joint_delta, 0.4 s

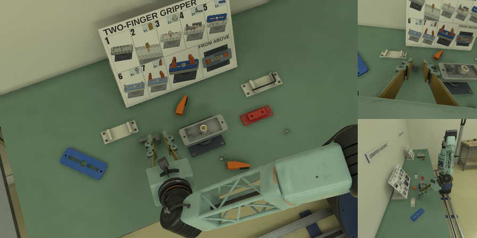R joints -41 65 74 -69 61 -49, 952 436 59, 60 -56 -58, -68 -73 0, 34. Torso joints 164. Base. Camera 680 740 1244, 20 -31 -93, -85 -52 -1

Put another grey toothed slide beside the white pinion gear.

R504511496491493508500
